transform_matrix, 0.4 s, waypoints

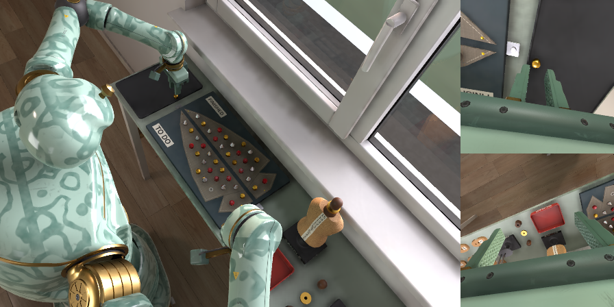R 342 -298 1094, 0 0 -100, 0 100 0, 110. L 458 388 835, -1 2 -100, -18 98 2, 25. Base. Camera 202 -416 1847, 27 42 -87, 90 -44 7
right matrix: -1.000 0.000 -0.001 0.342 0.000 1.000 0.000 -0.298 0.001 0.000 -1.000 1.094; gripper: 0.110
left matrix: -0.984 -0.180 -0.012 0.458 -0.180 0.984 0.016 0.388 0.009 0.018 -1.000 0.835; gripper: 0.025
base: 0.000 0.000 0.000

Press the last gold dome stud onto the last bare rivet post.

left matrix: -0.983 -0.181 -0.011 0.457 -0.181 0.983 0.018 0.387 0.008 0.020 -1.000 0.819
